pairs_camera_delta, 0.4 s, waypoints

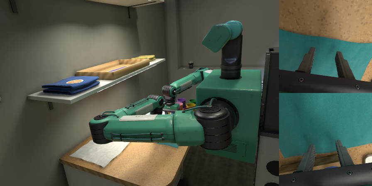R 208 185 1227, 10 95 29, -86 -6 51, 43. L 107 243 1075, 10 95 29, -86 -7 51, 43. Base. Camera 601, -10 -95 -30

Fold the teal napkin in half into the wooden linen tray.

R: position x=-2 y=+27 z=+12 rotation rx=-0.1 ry=-1.3 rz=-0.6 | L: position x=+2 y=+27 z=+9 rotation rx=-0.3 ry=-0.9 rz=-0.3 | base forward=+0 left=+0 turn_left=+0.0
